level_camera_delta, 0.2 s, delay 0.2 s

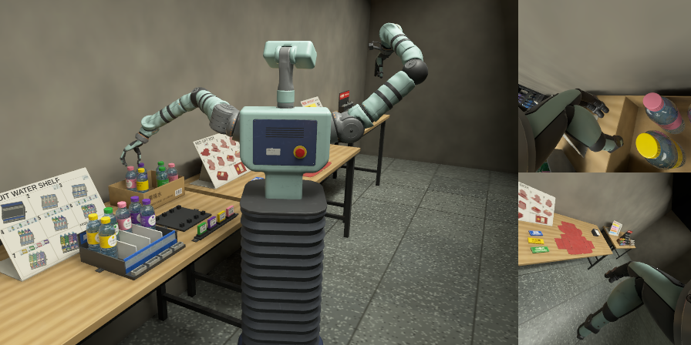R 532 148 1916, 0 100 0, 7 0 100, 81, tips 13 -10 103, 18 89 104, 3 90 105. L -599 556 1914, 0 100 -1, 91 0 42, 45, tips 13 -10 104, 18 -68 105, 4 -68 105. Base. Camera 759, 0 30 95, 100 0 0

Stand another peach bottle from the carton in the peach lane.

R499500500500500500500t500500500 L470518566502535500501t500500500i500500500m500500500 B500500500
